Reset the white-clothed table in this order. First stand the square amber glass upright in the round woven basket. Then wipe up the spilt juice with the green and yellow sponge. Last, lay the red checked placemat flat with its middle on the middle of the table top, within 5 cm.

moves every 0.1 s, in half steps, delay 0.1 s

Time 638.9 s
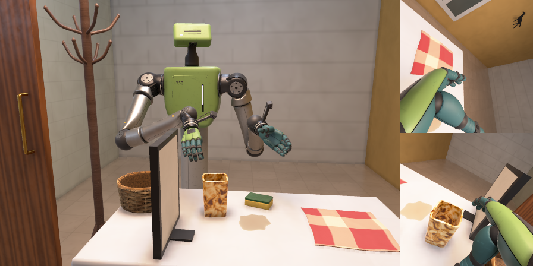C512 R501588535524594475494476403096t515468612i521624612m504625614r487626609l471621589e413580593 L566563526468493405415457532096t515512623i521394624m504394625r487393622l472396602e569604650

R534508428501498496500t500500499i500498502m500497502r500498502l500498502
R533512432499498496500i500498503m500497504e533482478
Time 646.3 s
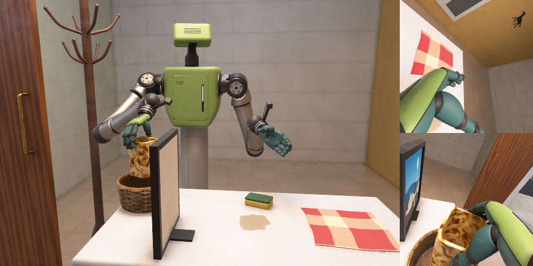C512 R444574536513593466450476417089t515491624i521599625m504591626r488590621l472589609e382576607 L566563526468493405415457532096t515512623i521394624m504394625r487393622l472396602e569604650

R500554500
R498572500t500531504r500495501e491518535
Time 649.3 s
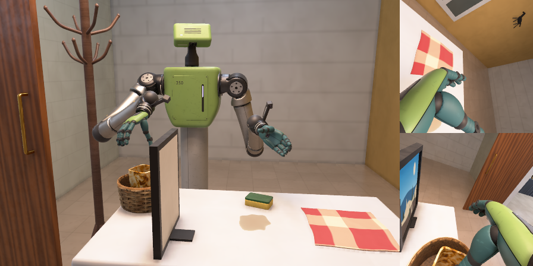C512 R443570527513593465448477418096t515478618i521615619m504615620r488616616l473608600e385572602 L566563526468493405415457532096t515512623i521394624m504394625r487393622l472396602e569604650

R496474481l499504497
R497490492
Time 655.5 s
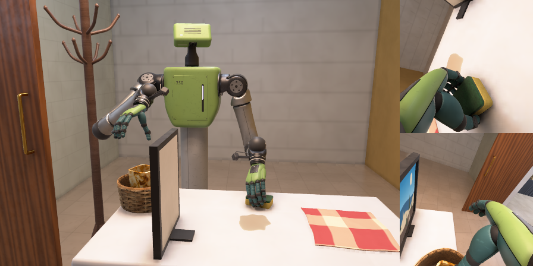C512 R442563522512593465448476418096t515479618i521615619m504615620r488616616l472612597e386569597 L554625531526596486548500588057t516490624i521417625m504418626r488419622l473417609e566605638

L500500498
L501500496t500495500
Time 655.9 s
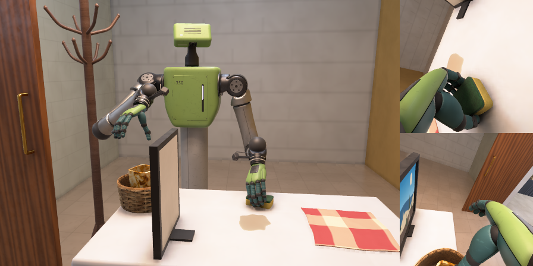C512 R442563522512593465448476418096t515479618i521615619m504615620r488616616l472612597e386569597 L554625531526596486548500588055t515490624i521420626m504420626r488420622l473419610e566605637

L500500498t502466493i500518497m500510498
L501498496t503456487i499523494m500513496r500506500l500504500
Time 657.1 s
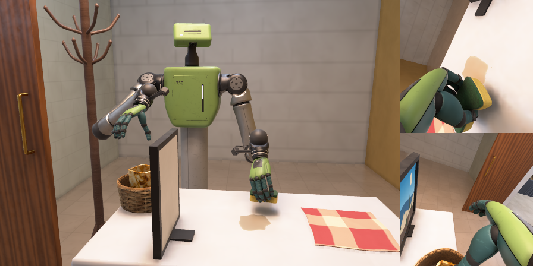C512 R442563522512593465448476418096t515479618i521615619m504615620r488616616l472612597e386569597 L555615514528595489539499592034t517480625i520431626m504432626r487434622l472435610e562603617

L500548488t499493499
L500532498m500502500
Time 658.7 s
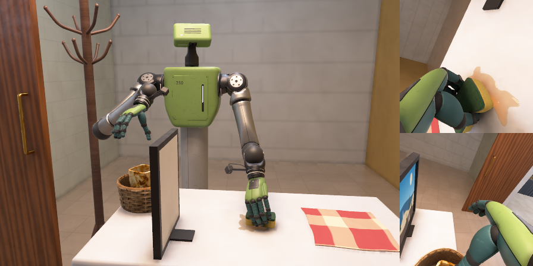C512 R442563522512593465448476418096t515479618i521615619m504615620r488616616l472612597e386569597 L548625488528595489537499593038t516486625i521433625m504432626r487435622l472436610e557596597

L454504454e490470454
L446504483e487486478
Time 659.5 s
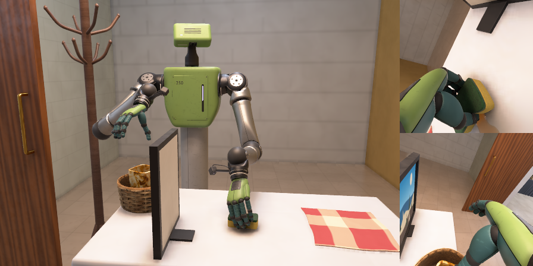C512 R442563522512593465448476418096t515479618i521615619m504615620r488616616l472612597e386569597 L534625490528595489537500593039t516485625i521430626m503432626r487435622l472436610e557595596

L534502579
L534502579
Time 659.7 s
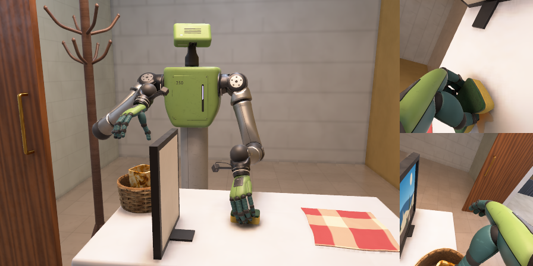C512 R442563522512593465448476418096t515479618i521615619m504615620r488616616l472612597e386569597 L537625498528595488538500593039t516485625i521429626m503432626r487435622l472436610e561598603

L531502575
L523502557
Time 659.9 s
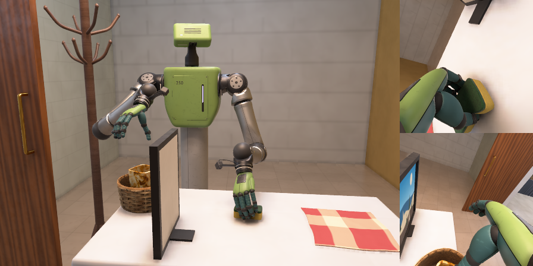C512 R442563522512593465448476418096t515479618i521615619m504615620r488616616l472612597e386569597 L540625506528595488538500593039t516485625i521429626m503432626r487435622l472436610e566600610

L515502536
L508502517
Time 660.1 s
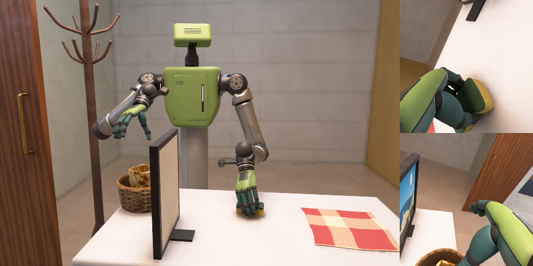C512 R442563522512593465448476418096t515479618i521615619m504615620r488616616l472612597e386569597 L543625512528595488538500593039t516485625i521429626m503432626r487435622l472436610e569601616

L503502508
hold
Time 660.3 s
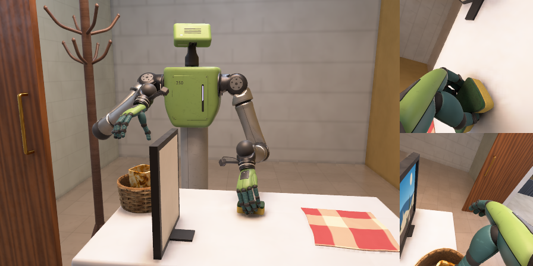C512 R442563522512593465448476418096t515479618i521615619m504615620r488616616l472612597e386569597 L544625514528595489538500593039t516485625i521429626m503432626r487435622l472436610e570601618

hold
L502492500
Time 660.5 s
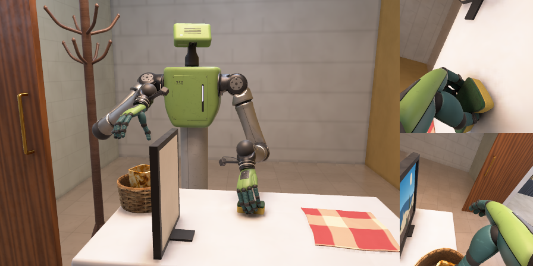C512 R442563522512593465448476418096t515479618i521615619m504615620r488616616l472612597e386569597 L544625514528595489538500593039t516485625i521429626m503432626r487435622l472436610e570601618

L502480502
L503460506
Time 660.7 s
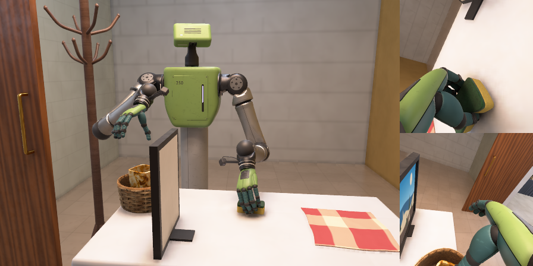C512 R442563522512593465448476418096t515479618i521615619m504615620r488616616l472612597e386569597 L544625515528595489538499593039t516485625i521430626m503432626r487435622l472436610e570601618

L508448515500498500500
L518452535500490502500
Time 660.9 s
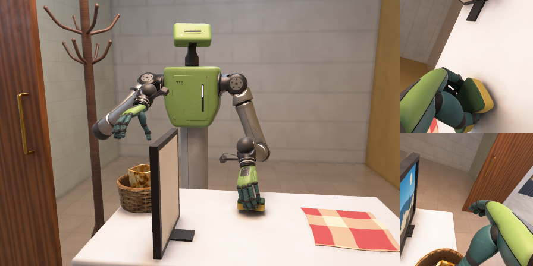C512 R442563522512593465448476418096t515479618i521615619m504615620r488616616l472612597e386569597 L544621515528595489538499593039t516485625i521430626m503432626r487435622l472436610e571601617

L525466556500482502500
L532484577500476500500
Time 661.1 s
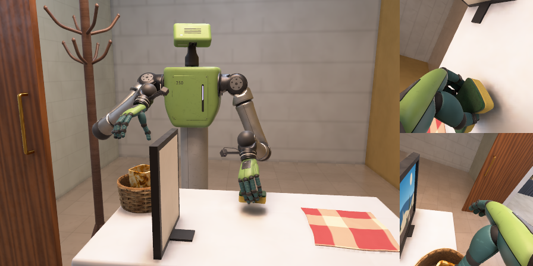C512 R442563522512593465448476418096t515479618i521615619m504615620r488616616l472612597e386569597 L546615519528595490535500594039t516485625i521430626m503432626r487435622l472436610e572601618

L539496586500474500500
L538510582500476500500
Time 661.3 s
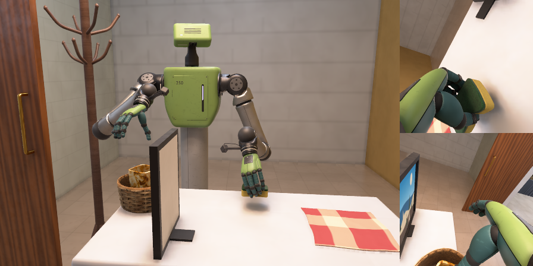C512 R442563522512593465448476418096t515479618i521615619m504615620r488616616l472612597e386569597 L549613527529596492527500596039t516485625i521430626m503432626r487435622l472436610e573602625

L530522566500480498500
L518540545502488498500
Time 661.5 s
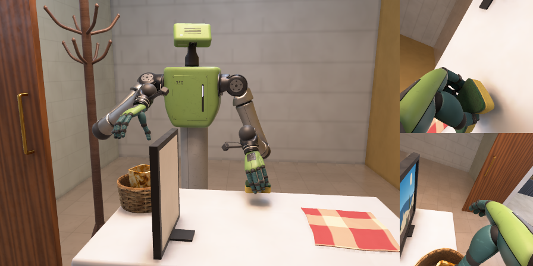C512 R442563522512593465448476418096t515479618i521615619m504615620r488616616l472612597e386569597 L553614536529596494518501598039t516485625i521430626m503432626r487435622l472436610e574602634

L511550526
L507544511
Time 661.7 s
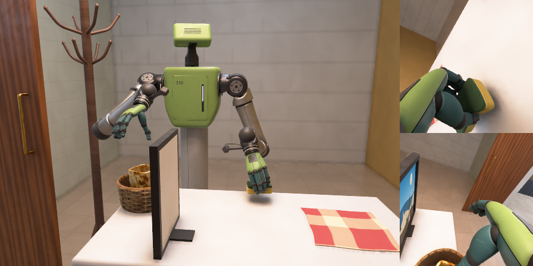C512 R442563522512593465448476418096t515479618i521615619m504615620r488616616l472612597e386569597 L555618541530595496513500599039t516485625i521430626m503432626r487435622l472436610e574603641

L502530502
hold
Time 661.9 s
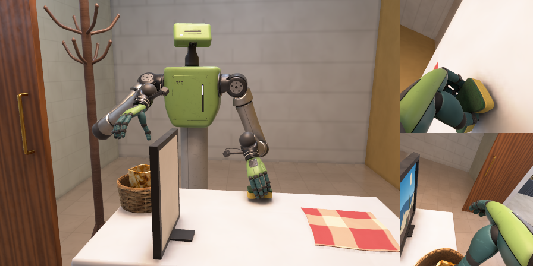C512 R442563522512593465448476418096t515479618i521615619m504615620r488616616l472612597e386569597 L556623543530595497512500599039t516485625i521430626m503432626r487435622l472436610e574603644

L498504500
hold
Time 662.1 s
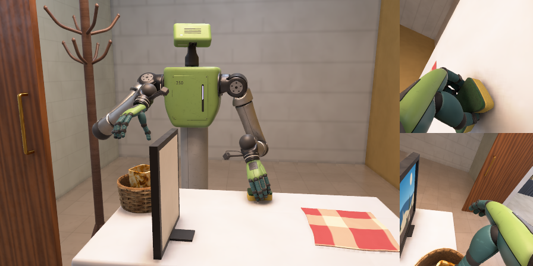C512 R442563522512593465448476418096t515479618i521615619m504615620r488616616l472612597e386569597 L556625543530595497512499599039t516485625i521430626m503432626r487435622l472436610e574603645

hold
L500498500i500503499m501501499
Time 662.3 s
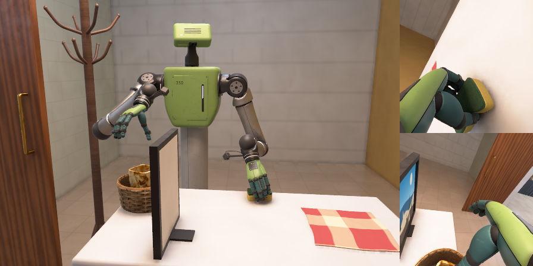C512 R442563522512593465448476418096t515479618i521615619m504615620r488616616l472612597e386569597 L556625543530595497513499599039t516485625i521430626m503432626r487435622l472436610e574603645

Lt499497500i500497500m500495500r500495501l499492501
L500496500t499508500i500485500m500483500r500486501l499482501
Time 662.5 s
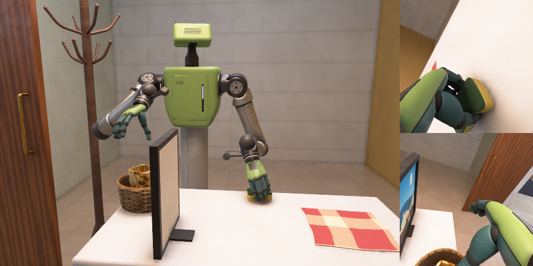C512 R442563522512593465448476418096t515479618i521615619m504615620r488616616l472612597e386569597 L556625543530595497513499599039t516485625i521430626m504432626r487435622l472436610e574603645

Lt499514499i500478499m500481500r500473499l498473499
L500496500t499514499i500480499m500479499r501476498l498476496
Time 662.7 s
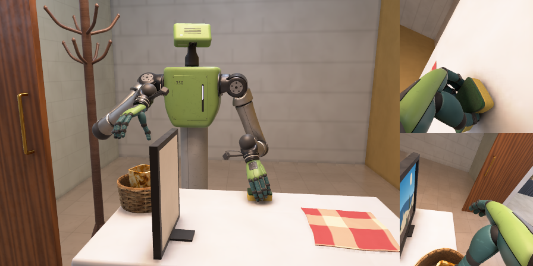C512 R442563522512593465448476418096t515479618i521615619m504615620r488616616l472612597e386569597 L556625543530595497513499599049t516488625i521424626m504425626r487428623l471429611e574603645

Lt499511499m500488499r501482498l501486496
L500496498t500504500i500496500r500493499l502494498
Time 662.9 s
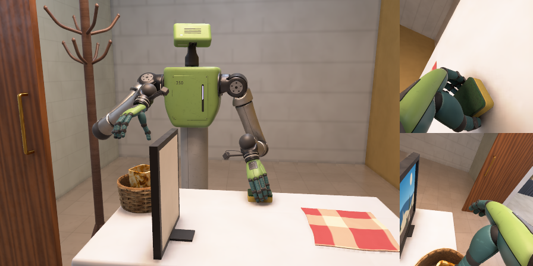C512 R442563522512593465448476418096t515479618i521615619m504615620r488616616l472612597e386569597 L556625543530595497513499599072t515497625i521409626m504412626r487411622l470410609e574603645

L500496498r500499500
L500492500i500501500
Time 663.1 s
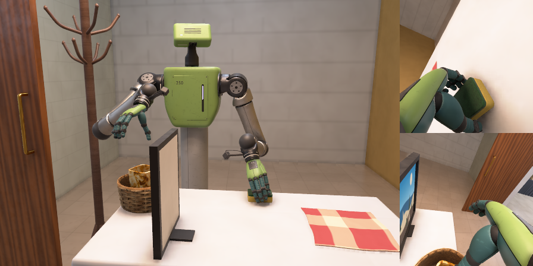C512 R442563522512593465448476418096t515479618i521615619m504615620r488616616l472612597e386569597 L556624543530595497513499599082t515502624i521404625m504405626r488404621l472407608e574603644

L502486500t500499500
L502466496r500501500
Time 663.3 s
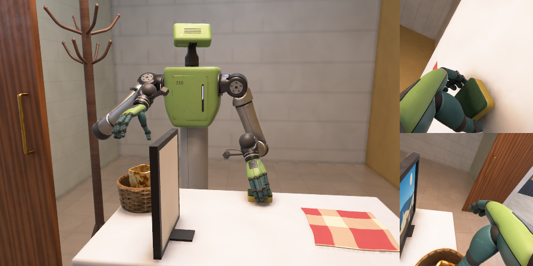C512 R442563522512593465448476418096t515479618i521615619m504615620r488616616l472612597e386569597 L556623543530595497513499599081t515501625i521405626m504405625r488404621l472405607e574603644

L507448491
L517450478496494503500
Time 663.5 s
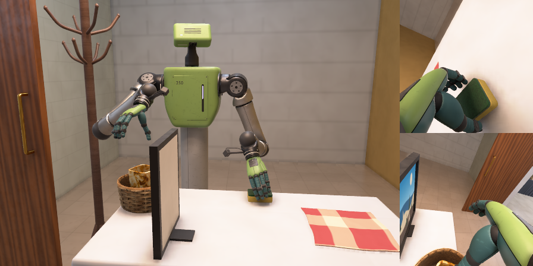C512 R442563522512593465448476418096t515479618i521615619m504615620r488616616l472612597e386569597 L556620542530595497513500599080t515501624i521405626m504405625r488405622l472404607e574603643

L531464462493490507500
L546480441491486511500
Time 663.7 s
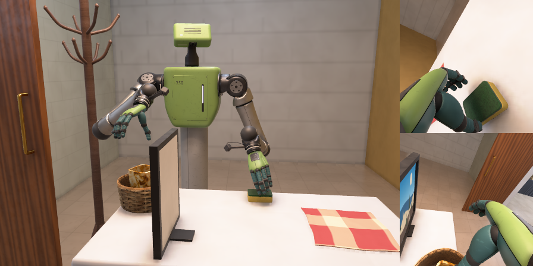C512 R442563522512593465448476418096t515479618i521615619m504615620r488616616l472612597e386569597 L558614540529596496511501599080t515501624i521405626m504405625r488405621l472404607e575602639

L558490427487484510500
L563494419485482510500
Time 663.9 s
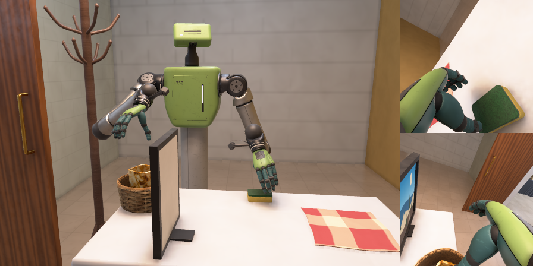C512 R442563522512593465448476418096t515479618i521615619m504615620r488616616l472612597e386569597 L562612534525597494506505600080t515501624i521405626m504405625r488405621l472404607e575602635

L563494421487482510500
L563494419486482512500
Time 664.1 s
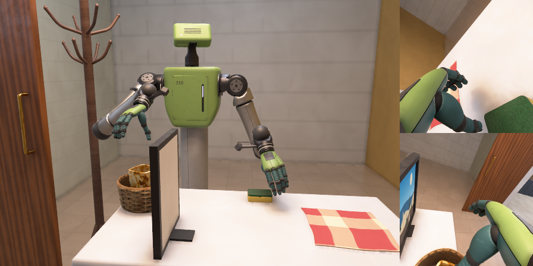C512 R442563522512593465448476418096t515479618i521615619m504615620r488616616l472612597e386569597 L569611526522597490499510599080t515501624i521405626m504405625r488405621l472404607e575602630

L565494418484482512500
L563494421485482510500
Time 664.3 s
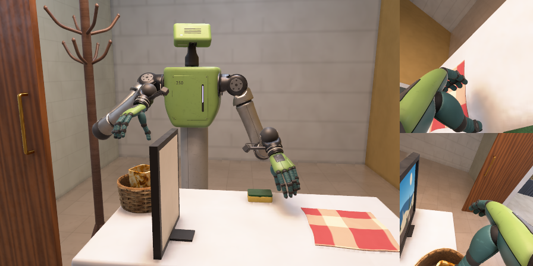C512 R442563522512593465448476418096t515479618i521615619m504615620r488616616l472612597e386569597 L576610516518598487492514599080t515501624i521405626m504405625r488405621l472404607e575601624

L561494421485482510500
L563494419485482510500
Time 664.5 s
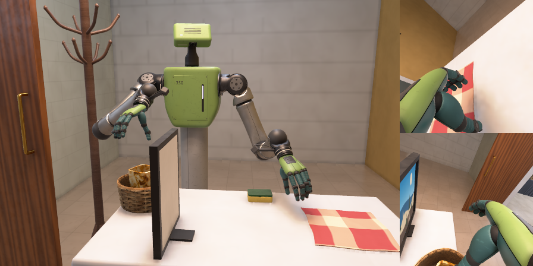C512 R442563522512593465448476418096t515479618i521615619m504615620r488616616l472612597e386569597 L583610508515597483484519597080t515501624i521405626m504405625r488405621l472404607e575600619

L563496419487484510500
L561506421484482512500
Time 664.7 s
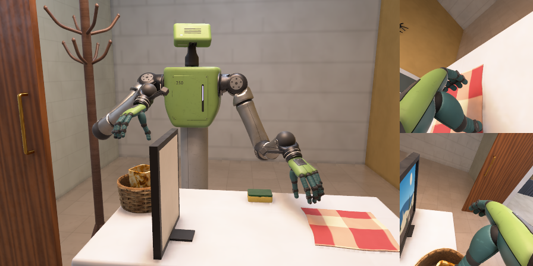C512 R442563522512593465448476418096t515479618i521615619m504615620r488616616l472612597e386569597 L589609499512597479477523594080t515501624i521405626m504405625r488405621l472404607e574598612

L556520425484482512500
L546536439485482510500
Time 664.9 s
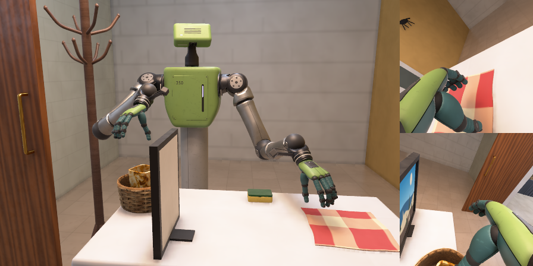C512 R442563522512593465448476418096t515479618i521615619m504615620r488616616l472612597e386569597 L596609490508596474470527591080t515501624i521405626m504405625r488405621l472404607e574595606

L534544458487484508500
L517542476489488507500
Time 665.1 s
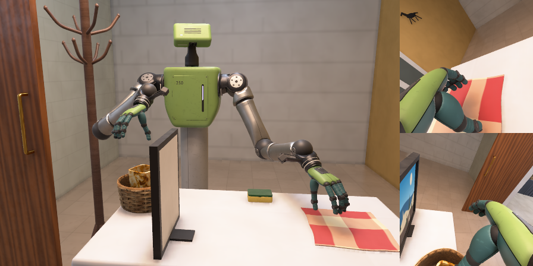C512 R442563522512593465448476418096t515479618i521615619m504615620r488616616l472612597e386569597 L601612483506595470462530588080t515501624i521405625m504405625r488405621l472404607e573593601

L508528487494492503500
L502514496
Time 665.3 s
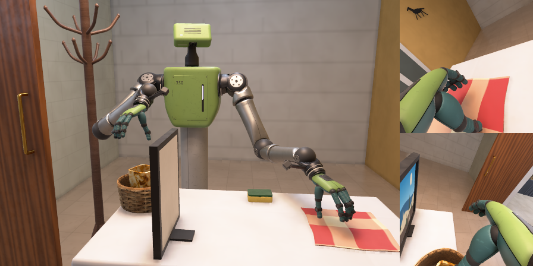C512 R442563522512593465448476418096t515479618i521615619m504615620r488616616l472612597e386569597 L604617480504594466457532584080t515501624i521405625m504405625r488405621l472404607e571593599

hold
L500502500
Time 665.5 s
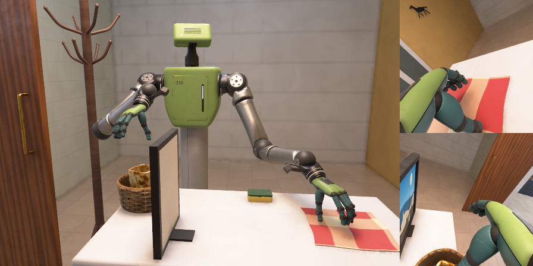C512 R442563522512593465448476418096t515479618i521615619m504615620r488616616l472612597e386569597 L604618479504594466455533583080t515501624i521405625m504405625r488405621l472404607e570593598

L500502500500500500500
hold
